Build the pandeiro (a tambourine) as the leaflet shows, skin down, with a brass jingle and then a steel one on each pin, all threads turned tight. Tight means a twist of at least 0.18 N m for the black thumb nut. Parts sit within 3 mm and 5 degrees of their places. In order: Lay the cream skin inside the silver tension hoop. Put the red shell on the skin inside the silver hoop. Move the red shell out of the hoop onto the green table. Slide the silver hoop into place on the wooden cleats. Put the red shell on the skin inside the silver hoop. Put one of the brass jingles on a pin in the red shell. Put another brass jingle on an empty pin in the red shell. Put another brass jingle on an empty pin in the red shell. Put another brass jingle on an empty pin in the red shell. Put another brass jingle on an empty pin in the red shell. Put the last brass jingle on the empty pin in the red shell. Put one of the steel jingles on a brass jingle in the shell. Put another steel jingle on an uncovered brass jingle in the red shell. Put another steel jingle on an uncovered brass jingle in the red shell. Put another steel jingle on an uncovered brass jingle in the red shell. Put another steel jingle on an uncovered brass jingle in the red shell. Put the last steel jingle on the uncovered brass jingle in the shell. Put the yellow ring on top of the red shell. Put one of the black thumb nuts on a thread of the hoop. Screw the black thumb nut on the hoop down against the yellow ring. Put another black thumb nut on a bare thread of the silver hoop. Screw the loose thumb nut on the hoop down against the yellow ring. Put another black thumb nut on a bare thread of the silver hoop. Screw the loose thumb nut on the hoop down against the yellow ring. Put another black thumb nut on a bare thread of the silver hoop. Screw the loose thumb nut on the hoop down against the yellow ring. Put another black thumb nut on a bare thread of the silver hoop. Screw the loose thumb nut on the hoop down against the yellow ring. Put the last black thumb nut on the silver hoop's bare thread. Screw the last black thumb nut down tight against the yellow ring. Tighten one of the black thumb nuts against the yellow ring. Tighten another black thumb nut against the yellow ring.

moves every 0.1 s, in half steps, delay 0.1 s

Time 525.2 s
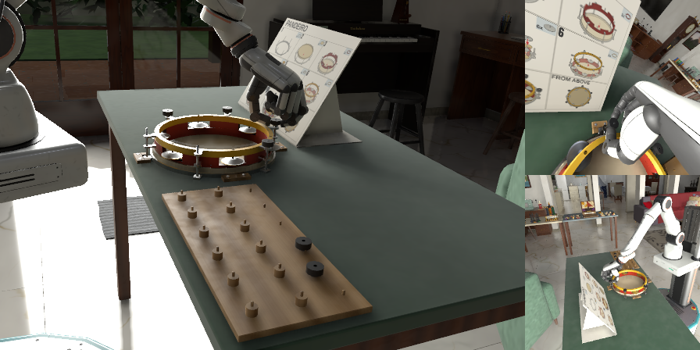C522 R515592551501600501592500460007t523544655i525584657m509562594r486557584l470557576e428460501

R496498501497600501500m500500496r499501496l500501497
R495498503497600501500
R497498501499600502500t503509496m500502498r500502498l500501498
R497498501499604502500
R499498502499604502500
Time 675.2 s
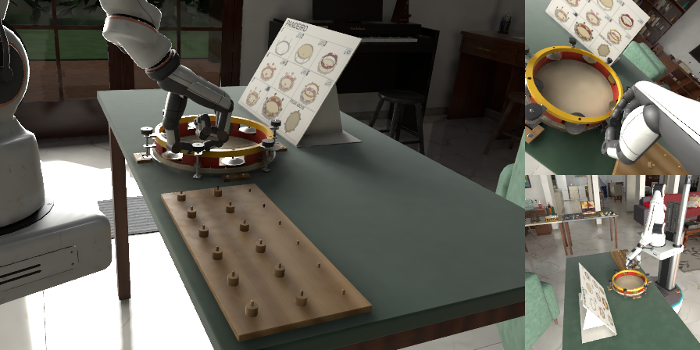C522 R475591498500600500593500537009t524543655i525587657m509562597r486557586l470557578e426446422

R499500497500596500500t501507498i501494497m500500496r500501496l500501497
R496498499497598501500t501508497m500500496r500501496l500501497
R496498499497598501500t502508497i502493497m500501496l500501497
R496500499497600501500t502509497i502492496r499502498
R498498499497598501500m500502498r499502498l500501499
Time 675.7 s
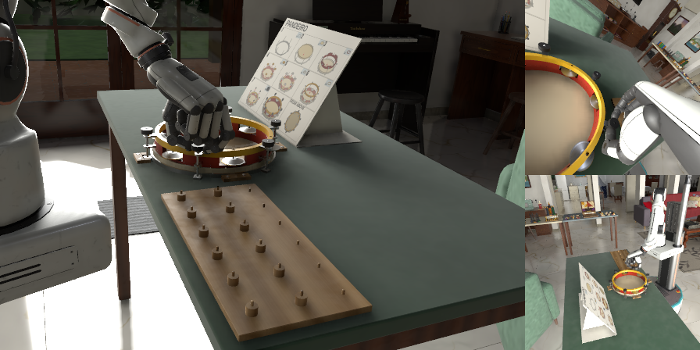C522 R475592498501600500586499449009t524544654i526586657m509562591r486558581l469559573e428455441

R497498501499600502500l500501499
R497498501499600502500m500501499r500502499
R499498502499600502500
R499498502499598502500
R499498502501600503500
